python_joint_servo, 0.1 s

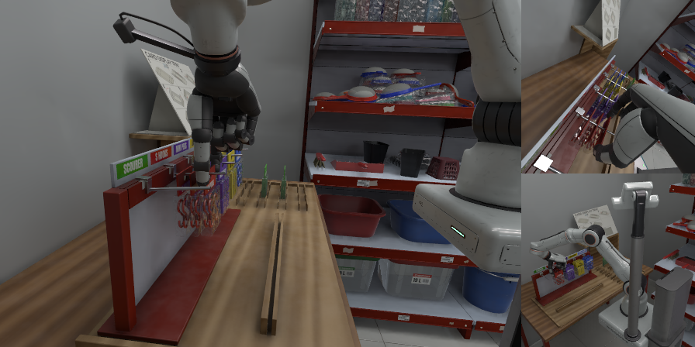R joints -26 35 80 -66 99 96, 660 143 233, 6 -1 -100, 2 -100 1, 43, tips 21 22 177, 21 110 178, 9 64 89, -15 61 80, -31 60 72. Torso joints 588. Base. Camera 518 644 356, 9 -97 -24, -99 -10 4
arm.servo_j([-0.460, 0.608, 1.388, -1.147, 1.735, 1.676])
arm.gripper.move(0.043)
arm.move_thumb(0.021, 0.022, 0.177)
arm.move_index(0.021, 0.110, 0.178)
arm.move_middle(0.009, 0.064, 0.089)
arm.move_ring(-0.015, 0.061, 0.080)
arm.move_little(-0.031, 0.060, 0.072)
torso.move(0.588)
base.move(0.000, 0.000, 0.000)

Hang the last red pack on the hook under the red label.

arm.gripper.move(0.044)
arm.move_index(0.021, 0.111, 0.178)
